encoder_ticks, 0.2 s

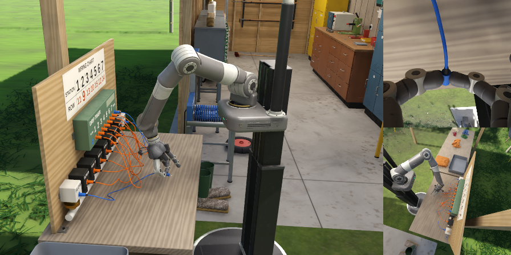R joints -34 61 -34 113 -104 -58 -92, 441 77 72, -31 15 -94, -44 -90 0, 6, tips 0 -17 158, 30 99 175, 0 12 161, -30 99 175. Torso joints 941. Base. Camera 589 1739 1005, -15 -91 -38, -99 15 3
1664,2746,1667,3329,859,1389,998,6,0,-17,158,30,99,175,0,12,161,-30,99,175,941,0,0,2048

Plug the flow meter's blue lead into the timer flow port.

1693,2701,1676,3373,931,1432,1011,0,0,-5,151,30,99,175,0,-8,147,-30,100,174,941,0,0,2048
